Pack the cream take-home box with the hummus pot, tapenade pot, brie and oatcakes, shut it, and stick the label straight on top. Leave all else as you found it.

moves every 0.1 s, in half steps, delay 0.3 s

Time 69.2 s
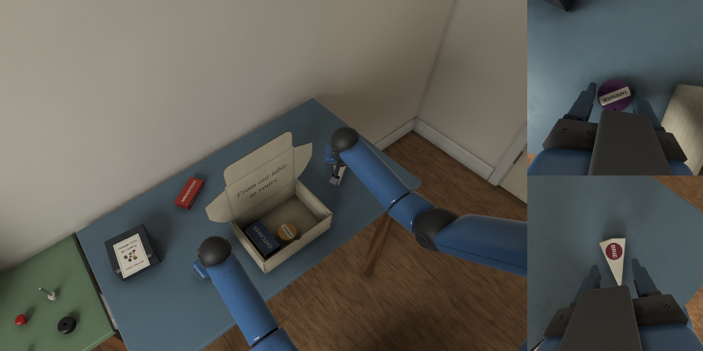C552 R549739444507593537598500482058e587688355 L446748364475593527573500568067e505700282

L500500500500500500496
hold
L500498500502500500496
hold
L500500500500500500496
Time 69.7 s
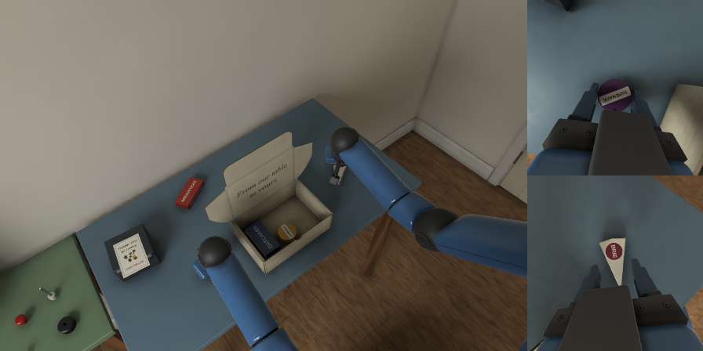C552 R548740444507593537598500482058e587688355 L446748364475593527573500568059e505700282

hold
L500500500500500500496
L500496500
L502476498
L504454501
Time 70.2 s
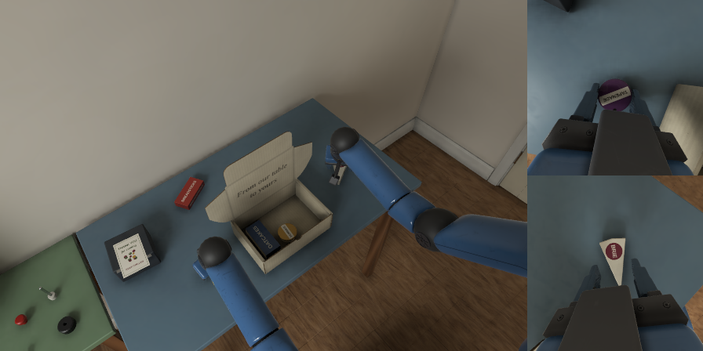C552 R549739444507593537598500482058e587688355 L446748364475593528573500568056e505700281

L513434510500500502500
L527424520497500504500
L548428528497502504500
L563438536497504504500
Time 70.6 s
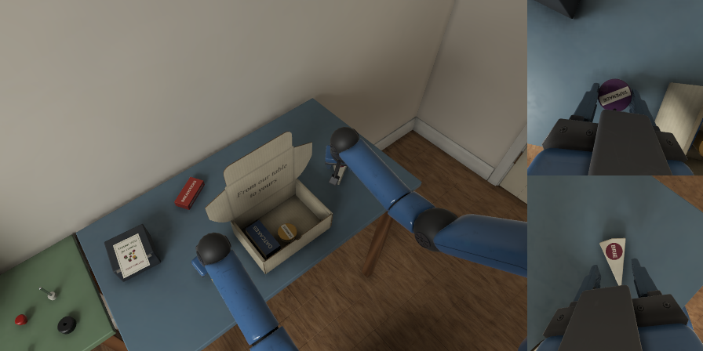C552 R548740444507593537598500482058e587688355 L447742364474593528573500568056e505700282

L572448543497506504500
L576460548498508502500
L577474554500508500500
L578488560500508498500
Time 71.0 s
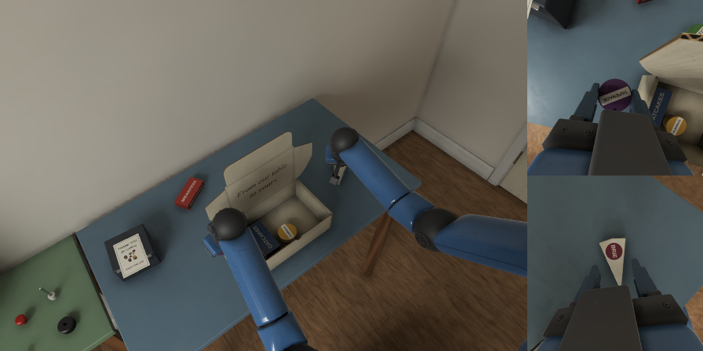C552 R549740444507593537598500482058e587688355 L458727372472592527574503567056e507698287

L577496564503506496500
L575500564503506496500
L573502564503506496500
L568502561502506498500
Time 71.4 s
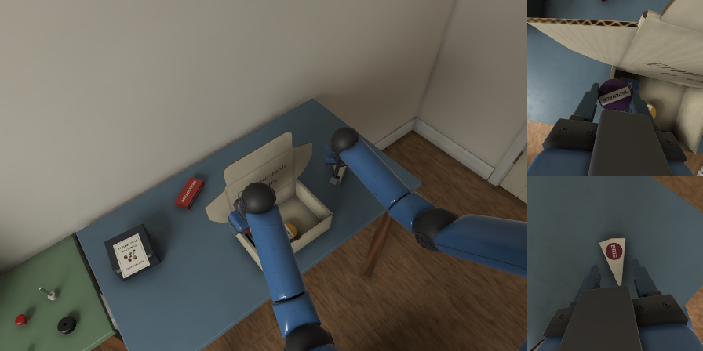C552 R548739444507593537598500482058e587688355 L475722385474592528578503562056e512694295

L554500547502504498500
L537500534
L520500517
hold
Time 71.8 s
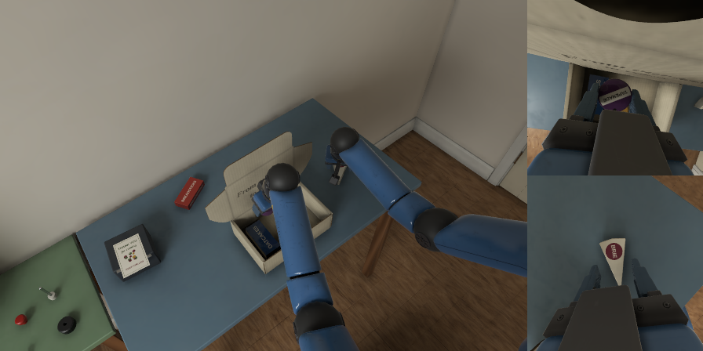C552 R549740444507593537598500482058e587688355 L490723399477593530581501559056e517688304

hold
hold
hold
L498520500500502498500
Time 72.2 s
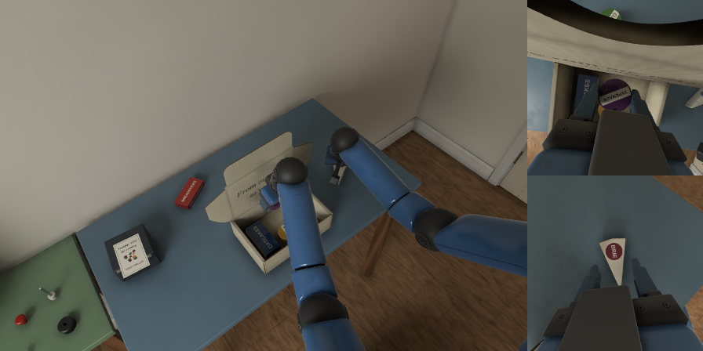C552 R549740444507593537598500482058e587688355 L493723402477592531581500559056e519686307

L498544500
L498562500
L500570500500500500500
L500570500
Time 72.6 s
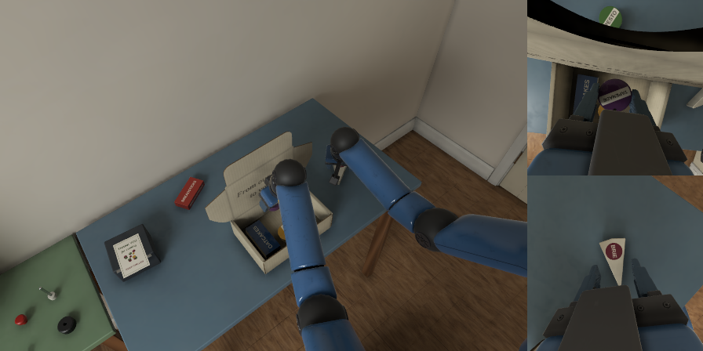C552 R549740444507593537598500482058e587688355 L493726402478593531581500558056e519686307

L500564500
L500548500
L500530498500500500510
L502514498500500500507
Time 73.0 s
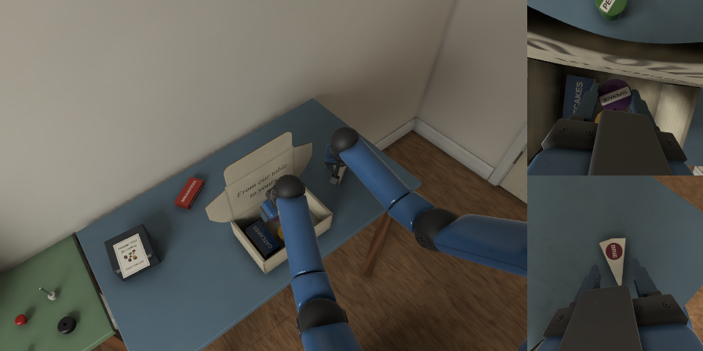C552 R548740444507593537598500482058e587688355 L493742402479593530581500558056e519687306

hold
hold
hold
hold
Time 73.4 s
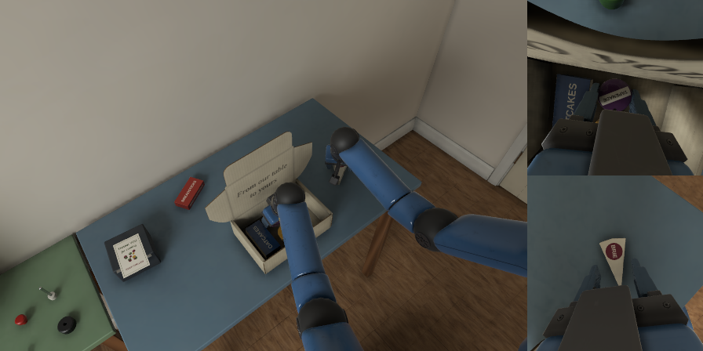C552 R548740444507593537598500482058e587688355 L493748402478593531581500558056e519687306

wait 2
L498474500
L498444500
R500498500500500502500 L500418500
L500404498500500500493
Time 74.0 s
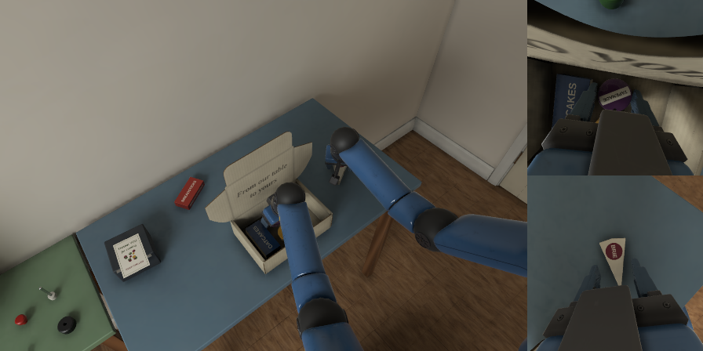C552 R548740444507593537598500482058e587688355 L493747402479593530581500558063e519687306

L497406491502506502500
L492422485501512504500
L484452471505522507500
L476476460509532507500
